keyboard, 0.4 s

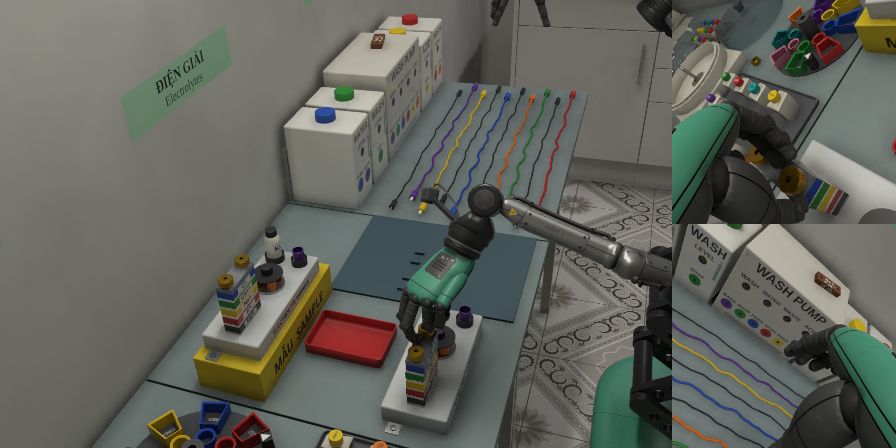R 387 590 1680, 0 100 0, -94 0 35, 96, tips 15 -12 123, 21 106 124, 4 106 125, -13 107 122, -28 104 102. L 75 780 855, -5 100 -3, 79 5 61, 31, tips 15 -23 125, 24 -70 125, 6 -70 125, -10 -40 66, -22 -39 60. Base. Camera 929, -5 56 83, 100 8 0

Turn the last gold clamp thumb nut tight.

L> x5 thumb 0 -5 0 index 0 3 0 middle 0 2 0
